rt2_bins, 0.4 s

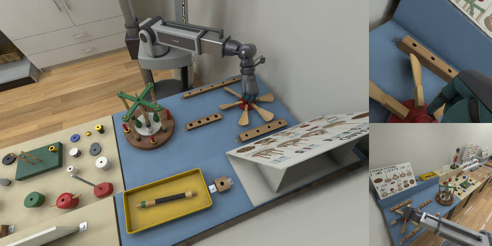R 526 474 847, 0 0 -100, 99 14 0, 16, tips 15 23 122, 15 71 123, 6 36 87, -9 31 78, -18 32 70. Base. Camera 1079 142 1549, -53 0 -85, 7 100 -5

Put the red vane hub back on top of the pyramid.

0 128 128 124 128 128 128 219 128 131 128 128 124 128 128 128 128 128 128 128 128 128 128 128 128 128
